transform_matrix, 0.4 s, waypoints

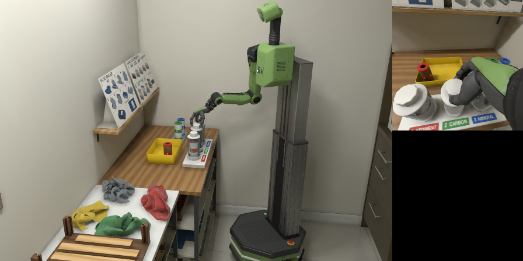R 444 -257 212, 33 34 -88, 61 -79 -8, 48, tips 15 16 124, 23 72 125, 6 85 125, -10 40 64. Base. Camera 1221 2078 1141, -29 -88 -37, -95 32 -1
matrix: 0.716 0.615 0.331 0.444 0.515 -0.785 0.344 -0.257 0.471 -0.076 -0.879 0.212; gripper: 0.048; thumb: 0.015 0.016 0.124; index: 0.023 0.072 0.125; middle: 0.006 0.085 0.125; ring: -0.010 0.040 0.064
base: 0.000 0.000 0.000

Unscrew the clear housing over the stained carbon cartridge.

matrix: 0.390 0.920 0.027 0.448 0.919 -0.391 0.050 -0.253 0.057 0.005 -0.998 0.212; gripper: 0.025; thumb: 0.019 0.064 0.105; index: 0.020 0.046 0.116; middle: 0.005 0.059 0.119; ring: -0.010 0.040 0.059
